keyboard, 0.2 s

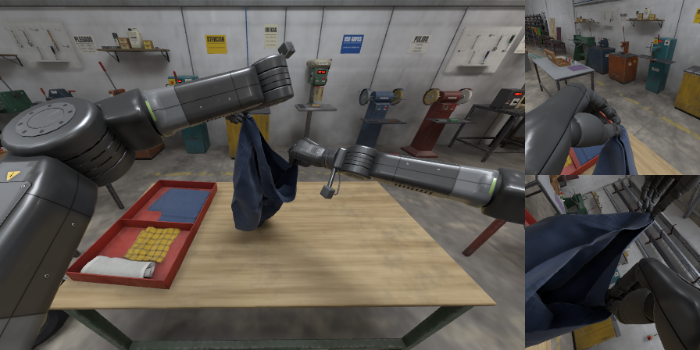R 104 288 532, -20 67 71, -79 -54 29, 0, tips 12 47 123, 22 49 125, 3 50 126, -13 47 122, -28 49 109. L -53 124 545, 7 69 72, 88 30 -38, 0, tips 15 -45 125, 20 -59 126, 2 -49 126, -13 -47 121, -28 -49 109. Base. Camera 1497, 0 54 84, 100 0 0

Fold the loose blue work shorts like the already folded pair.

R> d1 r4 s2 i2 q3 l6 L> a2 f1 s1 k1 e1 j2
